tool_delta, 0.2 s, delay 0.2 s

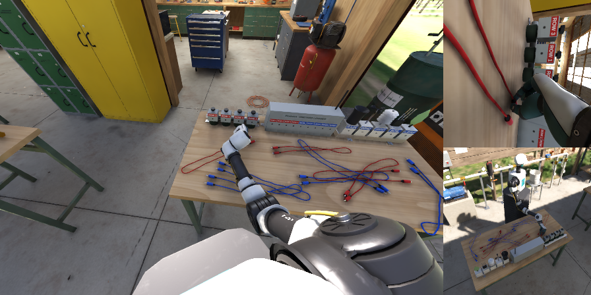R 144 621 617, 62 70 36, -50 0 87, 1, tips 14 36 124, 16 58 126, 6 44 67, -10 41 59, -21 40 53. Base. Head -22 48. Camera 635, 0 75 66, 100 0 0

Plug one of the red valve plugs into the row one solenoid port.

R485512467490500490499t502508498i501490497m500501496r499502497l500501498 B500500500
